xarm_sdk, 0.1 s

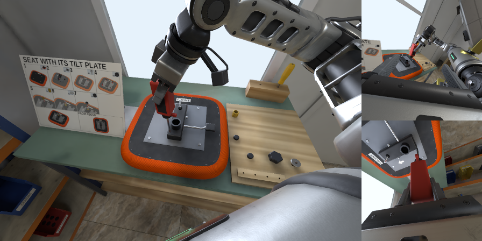R 389 -85 294, 30 32 -90, -76 65 -2, 42. L 277 280 416, 21 -98 -7, -96 -22 17, 110. Base. Head -21 50. Camera 112 -28 518, 60 -23 -77, -36 -93 0
right.set_servo_cartesian([389.1, -85.0, 294.0, -178.5, 26.0, -130.0])
right.set_gripper_position(322)
left.set_servo_cartesian([276.5, 279.7, 416.2, 111.7, -79.2, -9.4])
left.set_gripper_position(850)
base.move(0.0, 0.0, 0.0)
head.move(-21.2, 50.0)

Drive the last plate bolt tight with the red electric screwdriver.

right.set_servo_cartesian([368.8, -120.3, 294.0, -179.0, 25.8, -121.7])
right.set_gripper_position(10)
left.set_servo_cartesian([276.4, 279.5, 415.8, 111.8, -79.2, -9.5])
